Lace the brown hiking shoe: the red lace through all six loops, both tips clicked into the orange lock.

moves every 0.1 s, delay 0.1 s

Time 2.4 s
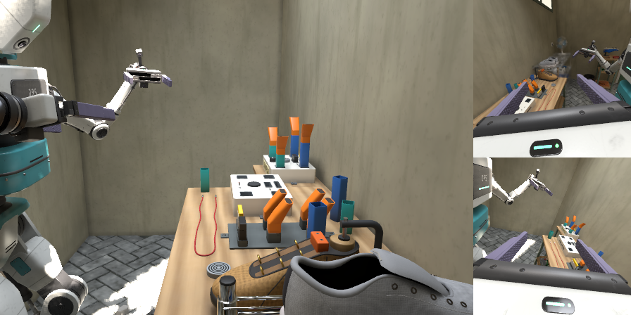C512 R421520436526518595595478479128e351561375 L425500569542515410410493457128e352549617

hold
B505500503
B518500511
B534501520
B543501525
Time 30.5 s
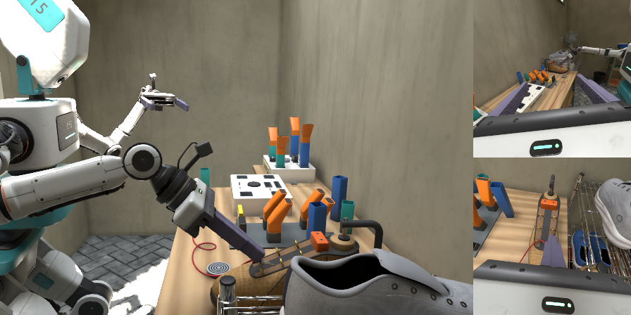C512 R515575392575566504505500400000e394546367 L439524581549515414414493449128e362572622

hold
hold
hold
hold
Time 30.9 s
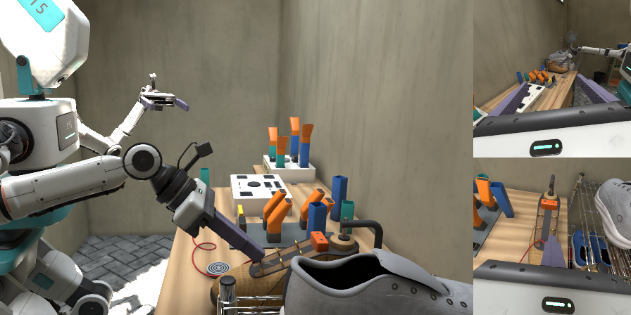C512 R515575392575566504505500400000e394546367 L439524581549515414414493449128e362572622

hold
hold
hold
hold
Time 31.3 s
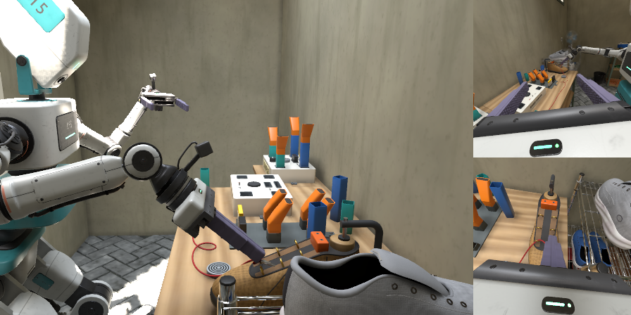C512 R515575392575566504505500400000e394546367 L439524581549515414414493449128e362572622

hold
hold
hold
hold
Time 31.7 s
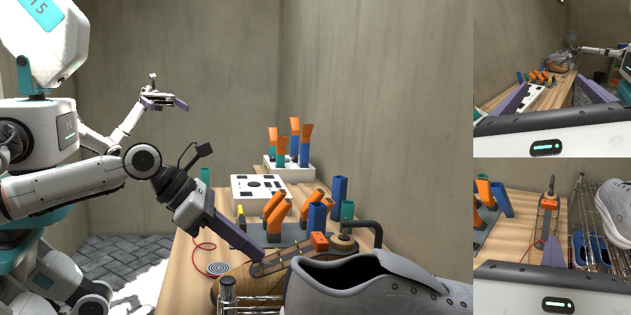C512 R515575392575566504505500400000e394546367 L439524581549515414414493449128e362572622

hold
hold
hold
hold
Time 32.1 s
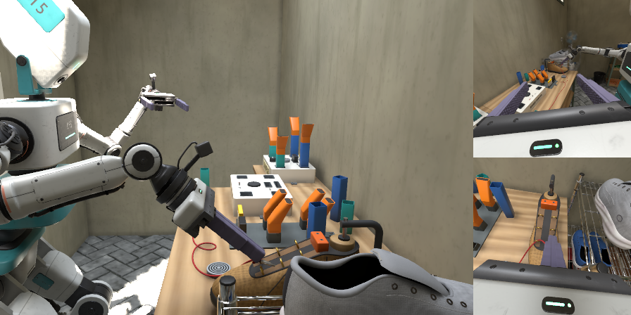C512 R515575392575566504505500400000e394546367 L439524581549515414414493449128e362572622

hold
hold
hold
hold
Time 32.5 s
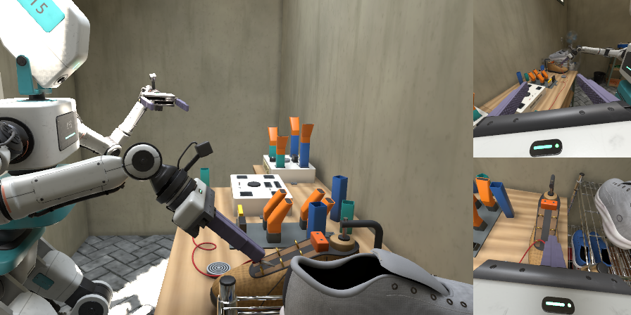C512 R515575392575566504505500400000e394546367 L439524581549515414414493449128e362572622

hold
hold
hold
hold
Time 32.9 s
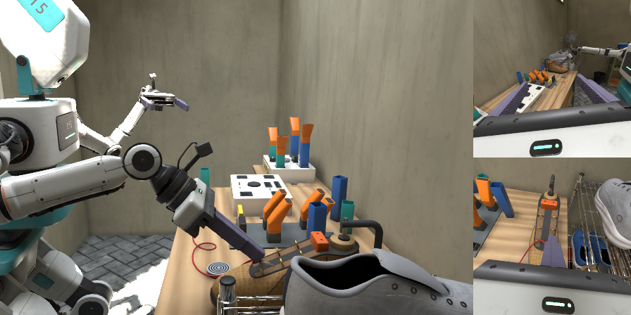C512 R515575392575566504505500400000e394546367 L439524581549515414414493449128e362572622

hold
hold
hold
hold
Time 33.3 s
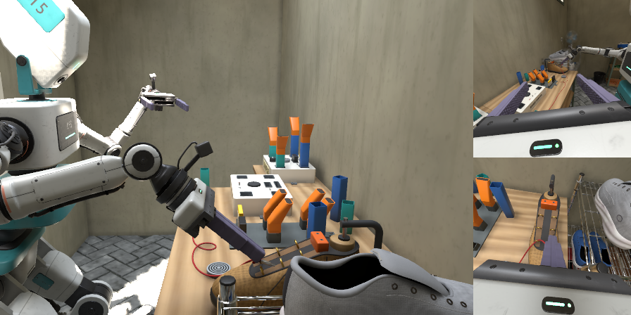C512 R515575392575566504505500400000e394546367 L439524581549515414414493449128e362572622

hold
hold
hold
hold
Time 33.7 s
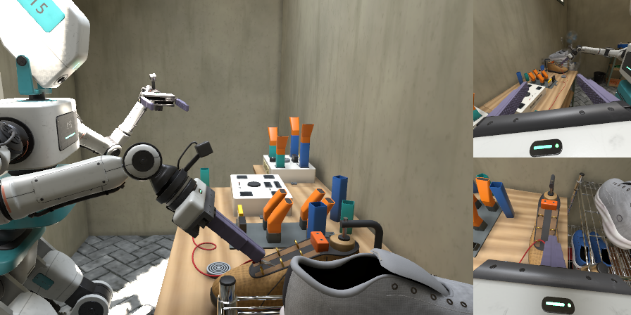C512 R515575392575566504505500400000e394546367 L439524581549515414414493449128e362572622

hold
hold
hold
hold
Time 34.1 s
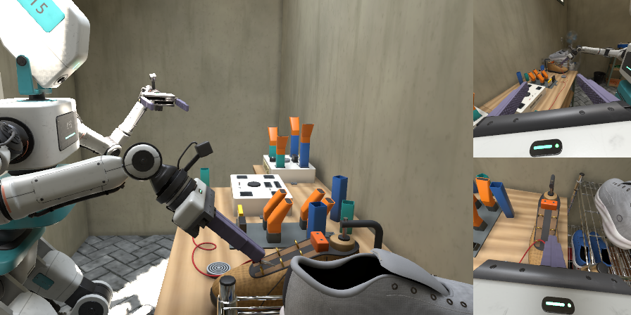C512 R515575392575566504505500400000e394546367 L439524581549515414414493449128e362572622

hold
hold
hold
hold
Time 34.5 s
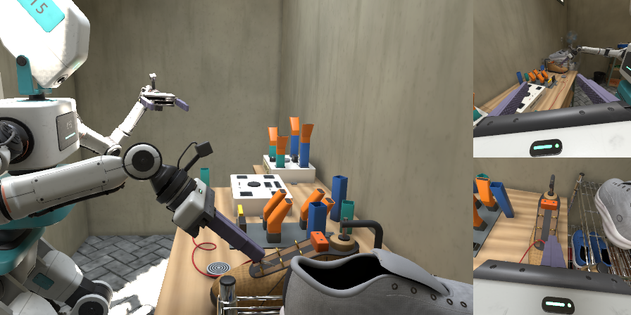C512 R515575392575566504505500400000e394546367 L439524581549515414414493449128e362572622

hold
hold
hold
hold
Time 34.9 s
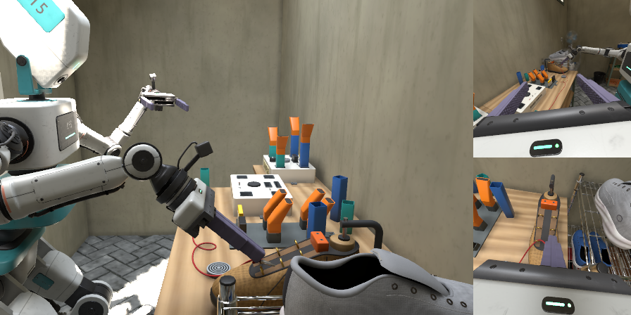C512 R515575392575566504505500400000e394546367 L439524581549515414414493449128e362572622

hold
hold
hold
hold
